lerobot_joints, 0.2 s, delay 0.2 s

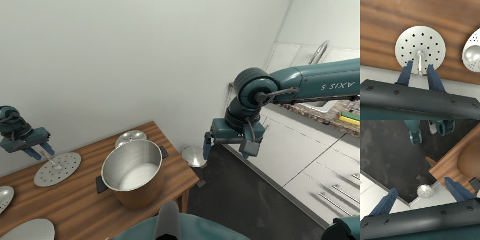R joints 125 48 -112 131 -69 79 -101, 323 -159 250, 1 1 -100, 4 100 1, 110. L joints 85 68 -97 63 -86 80 -157, 476 556 112, 0 0 -100, -47 88 0, 34. Torso joints 411. Base. Camera 115 -6 551, 79 -6 -62, -7 -100 0
{"right_j1.pos": 125.0, "right_j2.pos": 47.5, "right_j3.pos": -111.7, "right_j4.pos": 131.0, "right_j5.pos": -69.4, "right_j6.pos": 78.5, "right_j7.pos": -100.6, "right_grip.pos": 100, "left_j1.pos": 85.5, "left_j2.pos": 68.0, "left_j3.pos": -96.7, "left_j4.pos": 62.8, "left_j5.pos": -86.5, "left_j6.pos": 79.5, "left_j7.pos": -157.5, "left_grip.pos": 31, "t1.pos": 410.5, "forward.pos": 0.0, "left.pos": 0.0, "turn_left.pos": 0.0}

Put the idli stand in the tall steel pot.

{"right_j1.pos": 125.0, "right_j2.pos": 47.5, "right_j3.pos": -111.7, "right_j4.pos": 131.0, "right_j5.pos": -69.4, "right_j6.pos": 78.6, "right_j7.pos": -100.6, "right_grip.pos": 100, "left_j1.pos": 85.5, "left_j2.pos": 68.0, "left_j3.pos": -96.6, "left_j4.pos": 62.7, "left_j5.pos": -86.5, "left_j6.pos": 79.6, "left_j7.pos": -157.5, "left_grip.pos": 0, "t1.pos": 410.5, "forward.pos": -0.1, "left.pos": 0.1, "turn_left.pos": 0.0}
